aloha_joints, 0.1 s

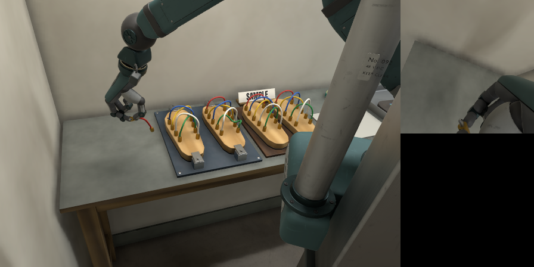R joints -82 41 84 38 -13, 134 589 153, 9 -35 -93, -5 93 -36, 2, tips 19 33 107, 19 55 109, 6 45 62. Torso joints 683. Base. Camera -436 279 612, 77 18 -61, 27 -96 6
[-1.433, 0.723, 1.472, 0.660, -0.224, 0.02, 0.019, 0.033, 0.107, 0.019, 0.055, 0.109, 0.006, 0.045, 0.062, 0.683, 0.000, 0.000, 0.000]

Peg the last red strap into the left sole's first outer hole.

[-1.436, 0.784, 1.355, 0.839, -0.113, 0.01, 0.018, 0.035, 0.105, 0.020, 0.047, 0.104, 0.006, 0.045, 0.062, 0.683, 0.000, 0.000, 0.000]
